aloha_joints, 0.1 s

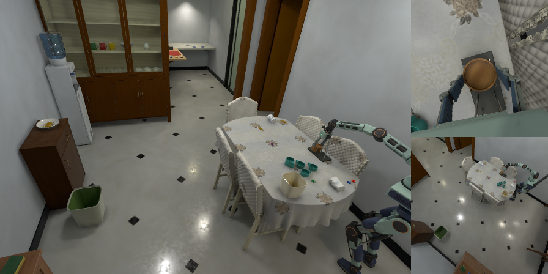R joints 12 77 40 38 -46 63 25, 780 -5 853, 20 -3 -98, -18 -98 0, 87. Torso joints 366. Base. Camera -237 1845 2031, 73 -41 -55, -45 -89 6
[0.204, 1.337, 0.705, 0.665, -0.803, 1.103, 0.437, 0.63, 0.366, 0.000, 0.000, 0.000]

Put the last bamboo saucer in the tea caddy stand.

[0.205, 1.337, 0.705, 0.667, -0.803, 1.100, 0.438, 0.70, 0.366, 0.000, 0.000, 0.000]
